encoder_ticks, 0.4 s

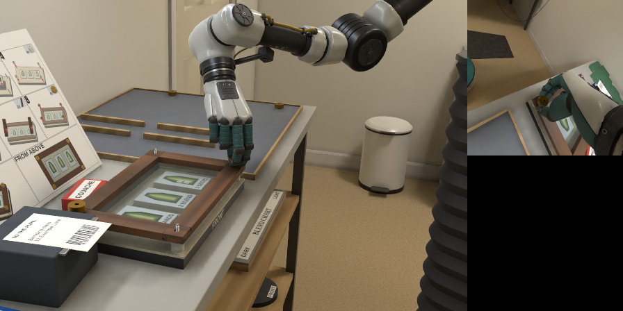R joints 42 22 62 53 -94 -70, 565 -322 68, 0 0 -100, 42 91 0, 17, tips 14 31 124, 24 63 125, 6 62 124, -10 40 65, -21 39 59. Torso joints 389. Base. Camera 1235 373 434, -65 -68 -35, -73 68 3
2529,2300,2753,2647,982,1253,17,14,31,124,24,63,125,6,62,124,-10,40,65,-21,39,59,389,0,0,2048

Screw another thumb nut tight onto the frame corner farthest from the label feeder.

2347,2266,3030,2401,1170,1830,1,19,61,110,21,46,118,6,48,118,-10,40,60,-20,39,54,389,0,0,2048
